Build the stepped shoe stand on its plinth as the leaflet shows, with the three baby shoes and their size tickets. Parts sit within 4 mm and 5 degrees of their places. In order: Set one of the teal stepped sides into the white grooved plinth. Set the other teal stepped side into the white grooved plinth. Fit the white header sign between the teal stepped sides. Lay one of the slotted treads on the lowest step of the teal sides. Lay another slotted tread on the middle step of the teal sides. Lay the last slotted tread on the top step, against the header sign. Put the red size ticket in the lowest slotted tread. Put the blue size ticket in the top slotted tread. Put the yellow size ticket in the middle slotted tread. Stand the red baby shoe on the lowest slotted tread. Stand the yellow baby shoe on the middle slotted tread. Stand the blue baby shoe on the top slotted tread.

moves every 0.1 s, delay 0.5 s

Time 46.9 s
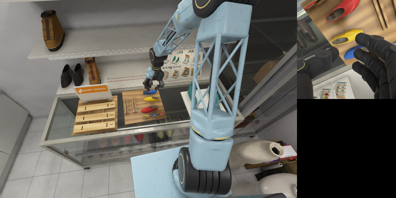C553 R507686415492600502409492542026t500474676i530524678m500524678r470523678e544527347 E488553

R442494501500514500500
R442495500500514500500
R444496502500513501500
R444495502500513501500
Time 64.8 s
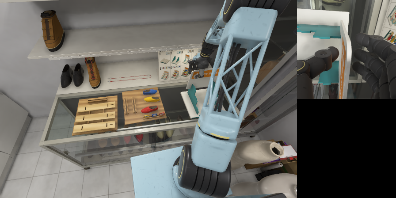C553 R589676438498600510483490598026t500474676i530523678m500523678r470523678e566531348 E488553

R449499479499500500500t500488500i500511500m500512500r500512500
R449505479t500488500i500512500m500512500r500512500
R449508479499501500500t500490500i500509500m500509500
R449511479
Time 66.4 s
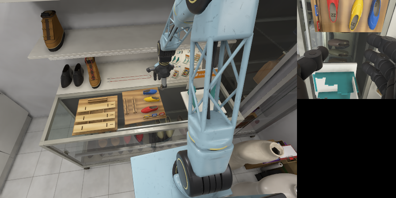C553 R520673410498600508484492598065t500454676i530543678m500543678r470543678e534516329 E488553

R452518480499500501500
R452517480
R452517480499501500500
R451518480
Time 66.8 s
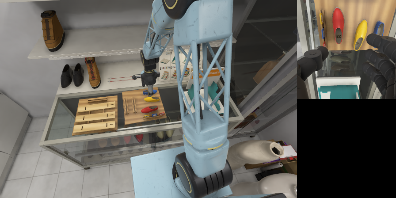C553 R499680402499600507485493599065t500454676i530543678m500543678r470543678e523518330 E488553

R451518480
R451518479499500501500
R452517479
R451517480
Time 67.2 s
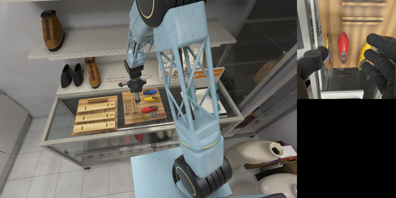C553 R478687394499600506486494599065t500454676i530543678m500543678r470543678e510521331 E488553

R451517480499500500500
R451518479499501500500
R452517480
R452517480
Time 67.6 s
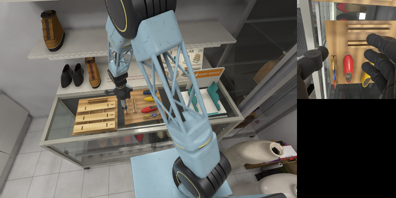C553 R458695385499600504486496599065t500454676i530543678m500543678r470543678e496527331 E488553

R452516480
R451516480
R451516480499500501500
R455515480
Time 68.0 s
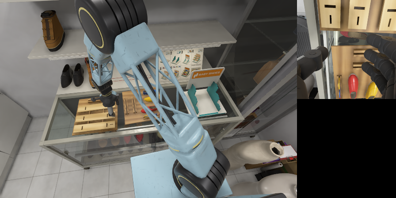C553 R437702377500600503487497599065t500454676i530543678m500543678r470543678e481534329 E488553

R460513483
R469509487
R479505491
R490502496
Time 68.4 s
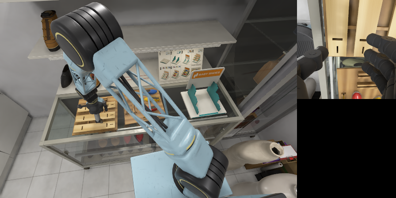C553 R417709369500600503487497599065t500454676i530543678m500543678r470543678e467542324 E488553

hold
R500500500500501500500
hold
R500500500500500500500
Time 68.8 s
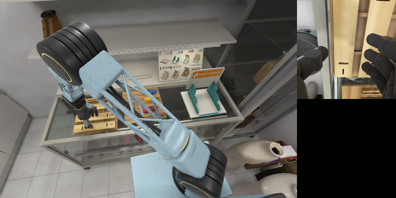C553 R401714363500600502488498599065t500454676i530543678m500543678r470543678e457550321 E488553

R501501500
R501508500
R500518499
R499527499
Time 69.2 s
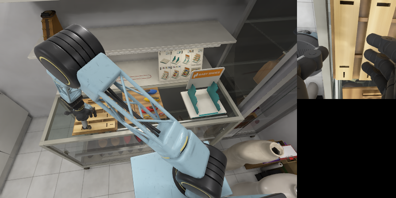C553 R399715362500600503488497599065t500454676i530543678m500543678r470543678e455552320 E488553

R499531499
R501527499
R500521499
R500516500
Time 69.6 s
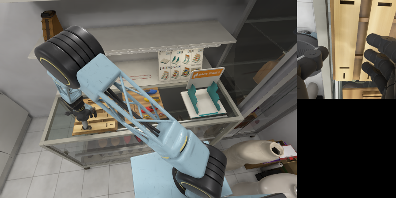C553 R399717362500600503488497599065t500454676i530543678m500543678r470543678e455552320 E488553

R500514500
R501511498
R501507496
R501503497
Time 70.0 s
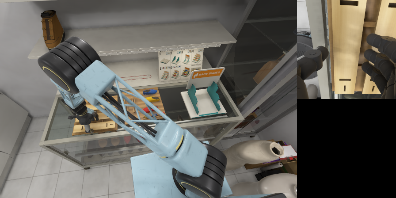C553 R399729361500600502488498599065t500454676i530543678m500543678r470543678e450560323 E488553

hold
hold
hold
Rt500504500i500497500m500496500r500496500
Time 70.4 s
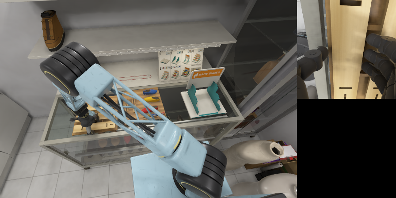C553 R399734361500600502488498599065t500454676i530543678m500543678r470543678e448565324 E488553

Rt500505500i500495500m500495500r500495500
Rt500505500m500495500r500495500
Rt500505500i500495500m500495500r500494500
Rt500505500i500495500m500495500r500494500
Rt500501500i500495500m500495500r500499500
Rt500506498i500498499m500498499r500497499
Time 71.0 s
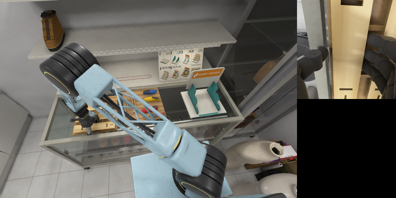C553 R399735360500600503488497599065t500455676i530543678m500543678r470543678e448565324 E488553

Rt500516496i500494498m500494498r500493498
Rt500526492i500489497m500489497r500487497
Rt500527492i500487497m500487497r500486497
Rt500527492i500486497m500486497
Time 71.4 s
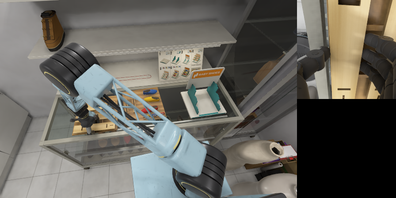C553 R399735360500600503488497599055t500459676i530537678m500537678r470537679e448565324 E488553

Rr500485496
R500496500
R500490500
R500483500
R501478500
R501479500
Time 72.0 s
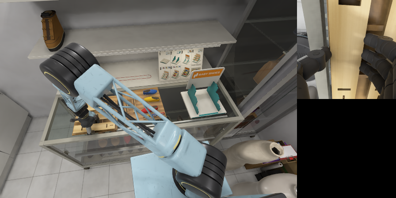C553 R399735360500600503488497599052t500461675i530537678m500537678r470537678e448565324 E488553

R501483501
R500489501
R500495500
hold
